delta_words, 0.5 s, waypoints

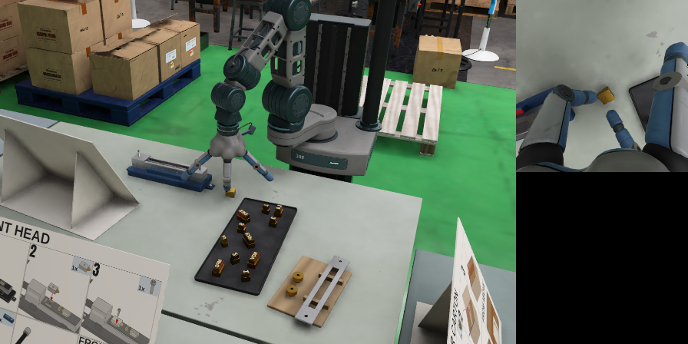R -61 806 1333, 0 100 0, 3 0 -100, 31, tips 0 -26 156, 123 0 139, 0 24 156, -123 0 139. Base. Camera 1703, 2 50 87, 100 -4 0

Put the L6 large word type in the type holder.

R right 1 down 29 open 5t500498502i501500499m500503502r498500499 B500500500
